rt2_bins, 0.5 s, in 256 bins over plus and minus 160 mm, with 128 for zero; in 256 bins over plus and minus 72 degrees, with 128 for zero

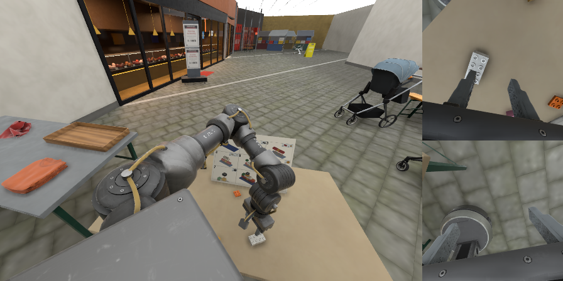R 487 -399 162, 0 0 -100, 0 -100 0, 110. L 382 198 79, 0 1 -100, 13 99 1, 52. Base. Head 56 36. Camera 99 73 691, 45 67 -59, 83 -55 0

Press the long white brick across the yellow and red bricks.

0 128 128 128 128 128 128 0 131 112 117 128 128 117 135 128 128 128 128 128
